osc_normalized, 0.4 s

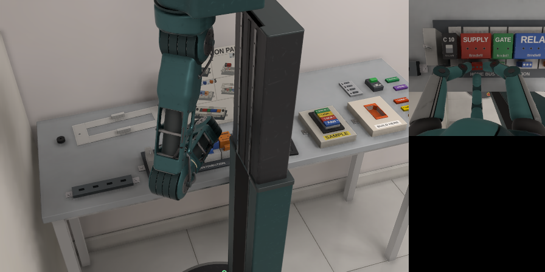R 67 -224 68, 0 -41 -91, -86 46 -21, 20, tips 0 -19 152, 18 10 152, -13 7 150. Base. Camera 316 968 1159, -21 -74 -64, -96 29 -2

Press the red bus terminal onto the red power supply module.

[0.012, -0.005, -0.026, 0.000, 0.000, 0.000, 0.93, 0.000, 0.000, 0.000, 0.000, 0.000, 0.000, 0.000, 0.000, 0.000, 0.000, 0.000, 0.000]
